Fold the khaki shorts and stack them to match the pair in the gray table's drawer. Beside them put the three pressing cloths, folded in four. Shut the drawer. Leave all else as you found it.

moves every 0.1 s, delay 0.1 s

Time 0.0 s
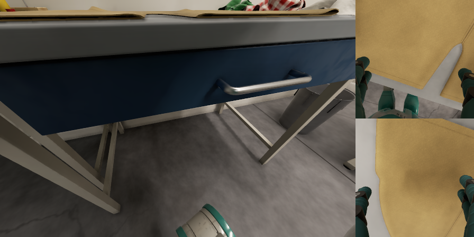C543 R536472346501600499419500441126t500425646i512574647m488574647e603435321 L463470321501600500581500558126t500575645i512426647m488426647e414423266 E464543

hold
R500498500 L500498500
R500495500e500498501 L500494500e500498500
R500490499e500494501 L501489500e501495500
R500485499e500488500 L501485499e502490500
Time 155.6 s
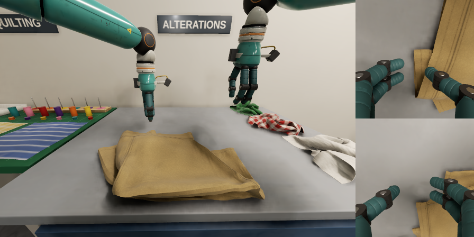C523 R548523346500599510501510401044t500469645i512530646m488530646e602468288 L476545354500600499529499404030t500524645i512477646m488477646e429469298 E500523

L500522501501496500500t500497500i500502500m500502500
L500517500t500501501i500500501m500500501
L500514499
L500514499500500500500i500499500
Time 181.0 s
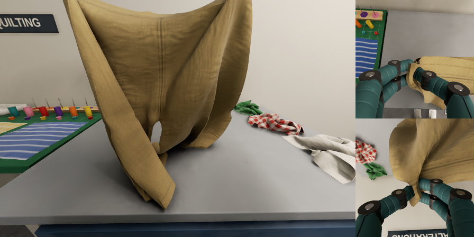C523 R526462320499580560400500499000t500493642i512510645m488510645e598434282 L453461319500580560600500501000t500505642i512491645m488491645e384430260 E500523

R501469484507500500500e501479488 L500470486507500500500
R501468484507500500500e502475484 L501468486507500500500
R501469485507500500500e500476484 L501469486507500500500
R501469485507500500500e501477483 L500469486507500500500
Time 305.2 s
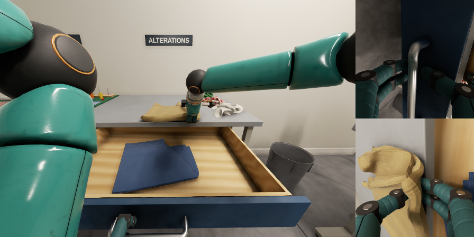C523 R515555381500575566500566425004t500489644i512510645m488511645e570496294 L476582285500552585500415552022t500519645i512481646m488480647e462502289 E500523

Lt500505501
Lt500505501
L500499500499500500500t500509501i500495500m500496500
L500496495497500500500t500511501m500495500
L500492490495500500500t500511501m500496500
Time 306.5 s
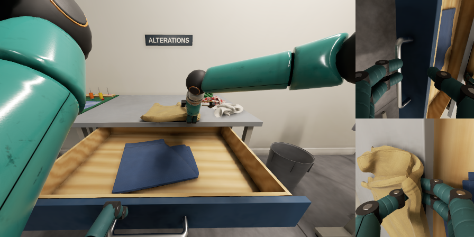C523 R515555381500575566500566425004t500489644i512510645m488511645e570496294 L475565279499564576499424564036t500527645i512474646m488474647e459485295 E500523

L499488501499500500500
hold
hold
hold
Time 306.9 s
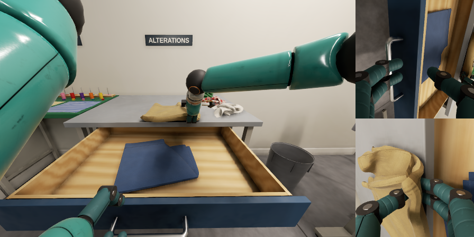C523 R515555381500575566500566425004t500489644i512510645m488511645e570496294 L475561279500566575499425566036t500527645i512475646m488474647e458482296 E500523

L498494510499500500500t500502500i500498500m500498500
L497487521498500500500
L497484527498500500500i500498500
L496486527498500500500t500504500i500496500m500496500e466469506
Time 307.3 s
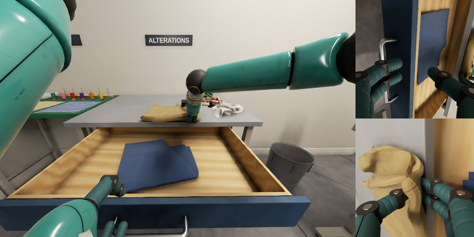C523 R515555381500575566500566425004t500489644i512510645m488511645e570496294 L474558285500567574500426567039t500529645i512473646m488473647e452471298 E500523

L496489528498500500500t500512500i500488500m500488500e454478504
L495491530498500500500t500516500i500483500m500483500e450483500
L495492532498500500500e450485497
L494493532498500500500t500508500e454488494
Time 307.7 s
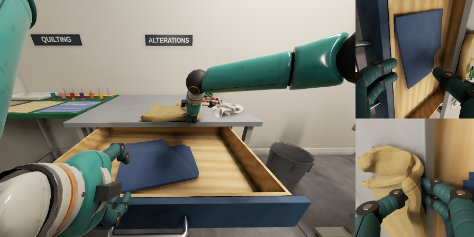C523 R515555381500575567500567425004t500489644i512510645m488511645e570496294 L472553298499569572499428569064t500541646i512461647m488460647e432463298 E500523

L494493533498500500500t500503500e465485493
L495493533498500500500e476480493
L495494533498500500500e484477494
L496494533497500499500e487479493
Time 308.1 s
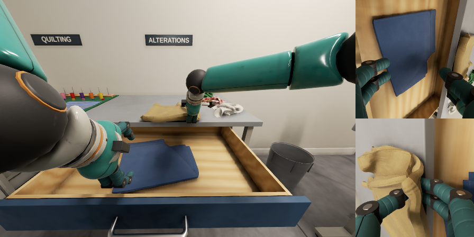C523 R515555381500575567500567425004t500489644i512510645m488511645e570496294 L470550313499572570500430572073t500546646i512455646m488455647e420455295 E500523

L496496532496500500500e489484494
L497496532496500500500e493486495
L498498531496500500500e497489497
L499497532496500500500
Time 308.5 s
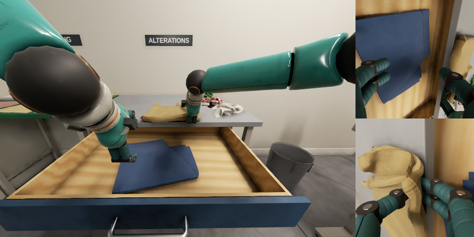C523 R515555381500575566500566425004t500489644i512510645m488511645e570496294 L468548327499575566499434575074t500546646i512455646m488455647e417449293 E500523

L498499531495500500500e492499497
L498498532495500500500e494501498
L498499532496500500500e501498500
L499499532496501500500e505496501
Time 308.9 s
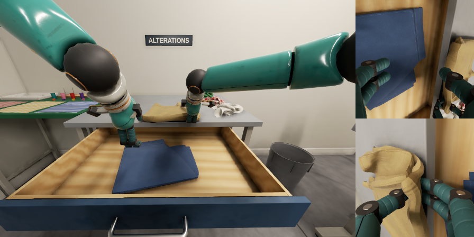C523 R515555381500575566500566425004t500489644i512510645m488511645e570496294 L467548341499580560499440580074t500546646i512455646m488455647e416448293 E500523

L499497532495500500500e510495502
L499498531495500500500e512497503
L498498532496500500500e513500504
L498498532496500500500
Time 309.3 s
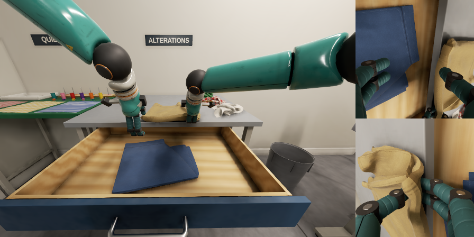C523 R515555381500575566500566425004t500489644i512510645m488511645e570496294 L467547355499584554500446584074t500546646i512455646m488455647e421447294 E500523

L498498532496500500500
L499498530496500500500
L500499518497500500500
L500500505
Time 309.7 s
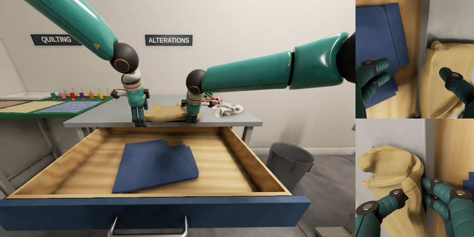C523 R515555381500575566500566425004t500489644i512510645m488511645e570496294 L466546368500587549499451587074t500546646i512455646m488455647e425450296 E500523

hold
hold
L500502505505500500500m500501500
L500505510509500500500t500499500i500501500e496511501
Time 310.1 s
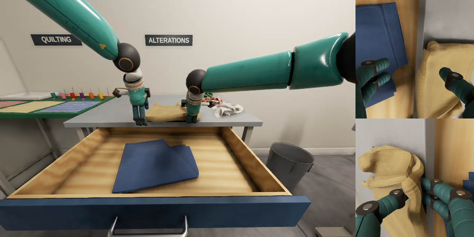C523 R515555381500575566500566425004t500489644i512510645m488511645e570496294 L466546368500587549499451587074t500546646i512455646m488455647e425451296 E500523

L500506511511500500500t500496500i500504500m500503500e495515502
L500505512511500500500t500499500i500501500m500500499
L501505511511500500500t500496500i500503500m500503500
L501505511510500500500t500499500i500501500m500501500
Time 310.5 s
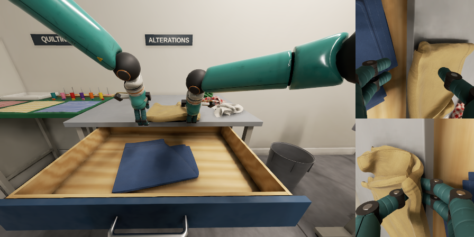C523 R515555381500575566500566425004t500489644i512510645m488511645e570495294 L466548374499578562499438578070t500544646i512457646m488457646e424456297 E500523

L500508511506500500500t500500499
L500509511503500500500t500501500m500501500
L500510510
L500510510t500499500
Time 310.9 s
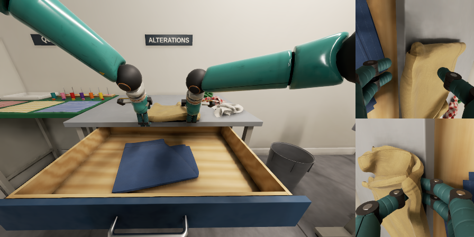C523 R515555381500575566500566425004t500489644i512510645m488511645e570495294 L467551379499573568499432573068t500543645i512458646m488458646e426462298 E500523

L500511509i500501500m500501500
L499510509t500499500
L500506505
hold
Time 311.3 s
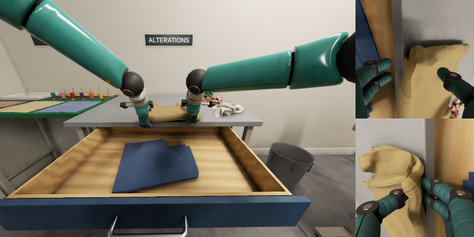C523 R515555381500575566500566425004t500489644i512510645m488511645e570496294 L466556383499573568499432573067t500542645i512459646m488459646e428467298 E500523

hold
Lt500496500i500504500m500504500
Lt500495500i500505500m500505500
Lt500495500i500505500m500505500
Lt500495500i500505500m500505500
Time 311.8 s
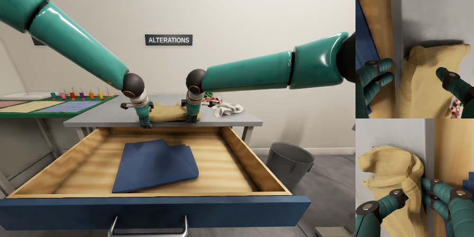C523 R515555381500575566500566425004t500489644i512510645m488511645e570496294 L467556383499573568499432573060t500539645i512462646m488462647e428467298 E500523

Lt500495500i500505500m500505500
Lt500495500i500505500m500505500
Lt500495500i500505500m500505500
Lt500495500i500505500m500505500
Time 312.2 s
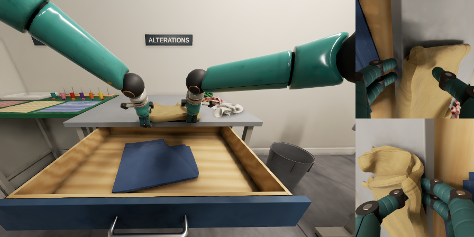C523 R515555381500575566500566425004t500489644i512510645m488511645e570496294 L467556383499573568499432573049t500533645i512467646m488467647e428467298 E500523

Lt500495500i500505500m500505500
Lt500495500i500505500m500505500
Lt500495500i500505500m500505500
Lt500495500i500505500m500505500
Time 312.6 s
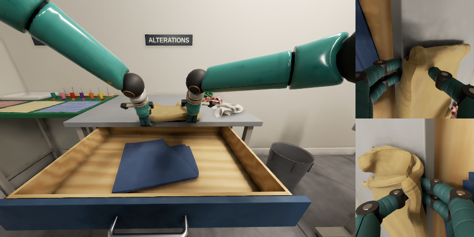C523 R515555381500575566500566425004t500489644i512510645m488511645e570496294 L466556383499573568499432573038t500527646i512473646m488473647e428467298 E500523

Lt500495500i500505500m500505500
Lt500495500i500501500m500505500
Lt500495500i500499500m500499500
Lt500495500m500499500
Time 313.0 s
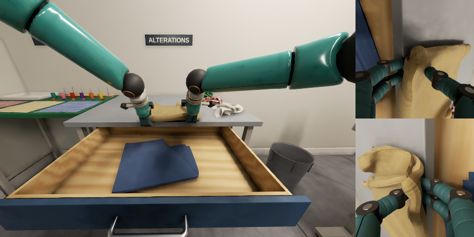C523 R515555381500575566500566425004t500489644i512510645m488511645e570496294 L467556382499573568499432573028t500522645i512476647m488477647e428467298 E500523

Lt500495500
L500500501t500495500
Lt500495500
Lt500495500
Lt500495500
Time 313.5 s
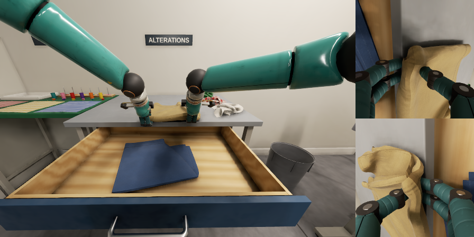C523 R515555381500575566500566425004t500489644i512510645m488511645e570496294 L466556383499573568499432573023t500515646i512474647m488475647e428467298 E500523

Lt500495500
Lt500494500
Lt500494500
Lt500494500
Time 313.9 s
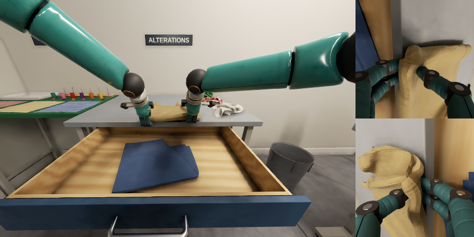C523 R515555381500575566500566425004t500489644i512510645m488511645e570496294 L467556383499573568499432573018t500510646i512474647m488475647e428467298 E500523

Lt500493499
Lt500494497i500504499m500505499
Lt500493497i500506499m500507499
hold
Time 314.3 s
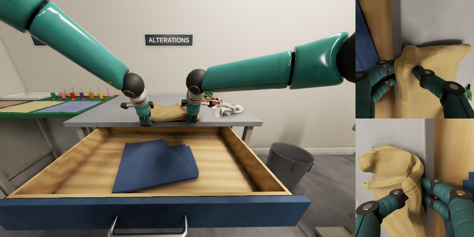C523 R515555381500575566500566425004t500489644i512510645m488511645e570496294 L467556383499573568499432573013t500504645i512475647m488475647e428467298 E500523

hold
Lt500496498
Li500505499
hold
Lt500496498
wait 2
L500498502
R500499500 L500496503
L499494503m500506498e503494500
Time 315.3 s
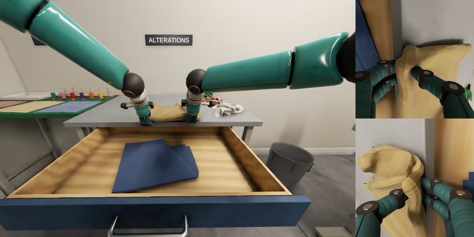C523 R515555381500575566500566425004t500489644i512510645m488511645e570495295 L467555383499573568499432573010t500503645i512476647m488476647e428466298 E500523

R500499500 L499494503
R500499500 L500496503
R500500500 L500498503
R500498501 L500497502
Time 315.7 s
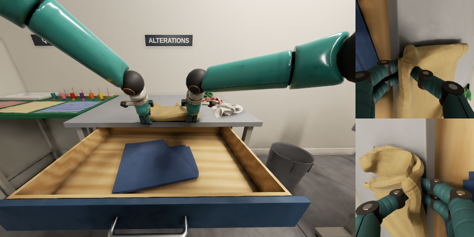C523 R515555381500575566500566425004t500489644i512510645m488511645e570495294 L466554383499573568499432573009t500502644i512478646m488474647e429465298 E500523

R500497501 L500497502
R500496501 L500497501t500497499
R500494500 L500496500t500496498i500504499m500505499
R500492500 L500493500t500495498i500505499m500506499
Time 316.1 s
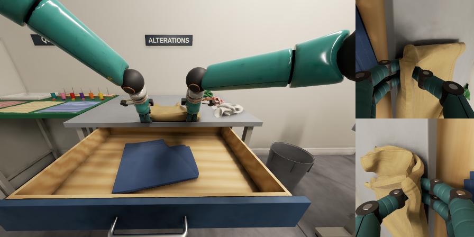C523 R515553382500575566500566425004t500489644i512510645m488511645e570494295 L466553384499573568499432573007t500502644i512478646m488478646e428464298 E500523

R500491501 L500491499t500494497
R499486500499500500500 L499486499498500500500t500493496i500506498m500507498
R498480499497500500500 L497482499496500500500t500492496i500507498
R497477499497500500500 L497479499496500500500t500491496m500508498
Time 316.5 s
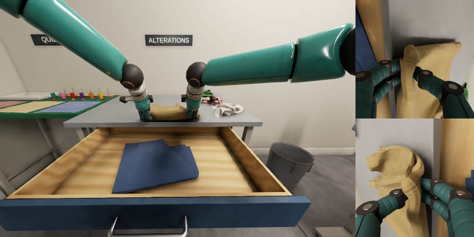C523 R515547382500576565500565424004t500489644i512510645m488511645e571491296 L466547383500575566499434575006t500501644i512479646m488479646e427459297 E500523

R497477499497500500500 L497478499496500500500i500508498m500509498
R497477500496500500500 L497477499495500500500t500490495
R497479500 L497479499495500500500t500489494i500509497m500510497e499483497
R498486500498500500500 L498487499t500488494i500510497m500511497
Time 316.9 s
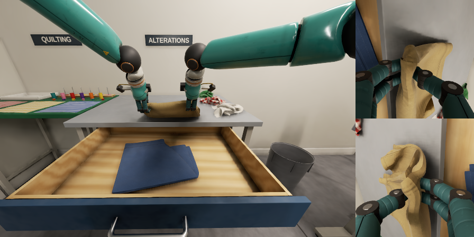C523 R513537381500579561500561421004t500489644i512511645m488511645e570486297 L465537383500579561499439579005t500501644i512479646m488479647e426452296 E500523

Lt500487493i500511497m500512496
hold
Lt500486492i500512496m500513496
Li500513496m500514496
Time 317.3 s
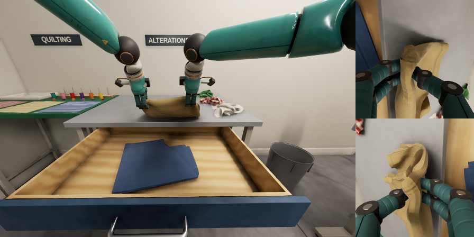C523 R513536381500580560500560420004t500489644i512511645m488511645e570485297 L465536383500579561499439579005t500501644i512479646m488479646e426451296 E500523

L500499500t500485491m500515495
Lt500484491i500514496
Lt500483490i500515495m500516495
R499494499 L499494500499500500500t500482489m500516494
R497481498498500500500 L497480499498500500500i500516494m500517494
R496470497496500500500 L495468499497500500500t500481488m500518494
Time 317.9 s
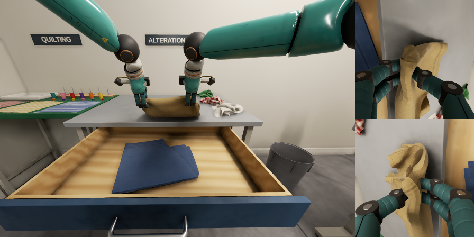C523 R512532381500580559500559420004t500489644i512511645m488511645e570483298 L464532382500580560499440580004t500500644i512479646m488479646e425448295 E500523

R495468497495500500500 L495466498495500500500t500480488i500517494
R495470497495500500500 L495468498495500500500t500480487i500518494m500519493
R494469497496500500500 L495468499496500500500t500479486i500518493
R494469497497500500500 L494467499496500500500i500519493m500520492
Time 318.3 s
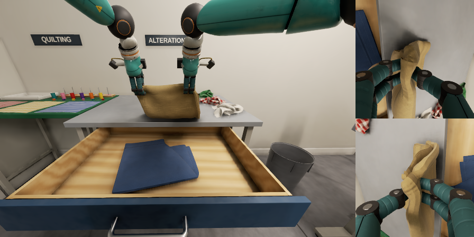C523 R510519380500584554500554416004t500489644i512511645m488511645e567475299 L462518382500584554499446584004t500500644i512479646m488479646e421442293 E500523

R492470496497500500500 L492468498497500500500t500478485i500520492m500521492
R491471496497500500500 L492470497497500500500
R491471496498500500500 L491472496
R491473496498500500500 L490473497498500500500t500478485
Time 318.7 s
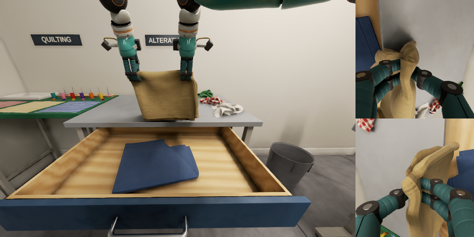C523 R507506378499586550500550414004t500489644i512511645m488511645e562468300 L458505380500586551499449586004t500500644i512479646m488479646e418437290 E500523

R490475495498500500500 L490474496498500500500
R489479493498500500500 L490479494498500500500
R488485492498500500500 L488485492498500501500e493490492
R488491490498500500500 L487491491497500501500e493491493
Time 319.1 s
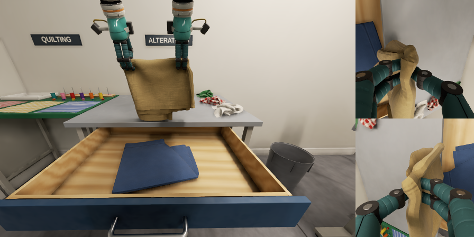C523 R502497375499588547500547412004t500490644i512511645m488511645e557462300 L454496378500588548500452588004t500500644i512479646m488479646e415433287 E500523

R487495489498500500500 L487495490497499500500
R487497489498500500500 L488498489
R489503490497500499500 L488503489498500500500
R491500493 L491499493
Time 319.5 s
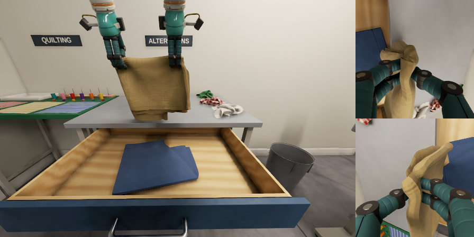C523 R497497370500590544501544410004t500490644i512511645m488511645e554461299 L448496373500589545499455589004t500500644i512479646m488479646e410432283 E500523

R496499496 L496499496499500500500
hold
R501500500
hold
